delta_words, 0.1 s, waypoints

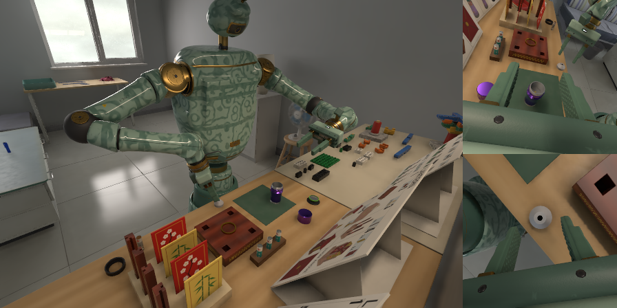R -58 477 642, 35 93 8, 23 0 -97, 53. L 264 317 691, -79 33 -52, -57 -10 81, 53. Base. Camera 533, 0 45 89, 100 -1 0

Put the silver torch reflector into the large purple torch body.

R left 1 tipaway 0 open 1 L right 13 up 12 near 5 tipnear 8 ccw 1 tipleft 3 B500500500
